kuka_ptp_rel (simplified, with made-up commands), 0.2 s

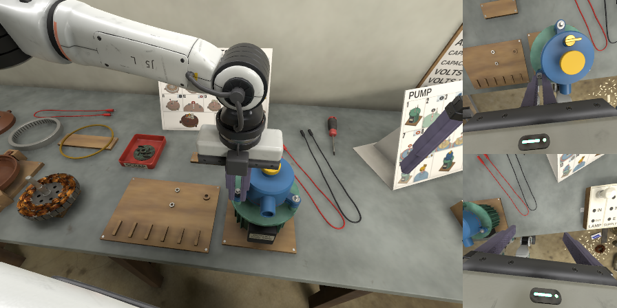R joints 101 57 -83 103 -80 105 -126, 441 -287 278, 0 0 -100, -11 -99 0, 128. L joints 106 26 -103 114 -79 79 93, 374 68 181, 0 0 -100, 15 -99 0, 12. Torso joints 374. Base. Head 15 48. Camera 146 21 561, 65 17 -74, 26 -97 0

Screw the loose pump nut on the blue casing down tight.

L: PTP_REL {A1 -0.76, A2 0.51, A3 0.78, A4 0.20, A5 -0.52, A6 0.69, A7 -11.05}
L: GRIP(0.0)
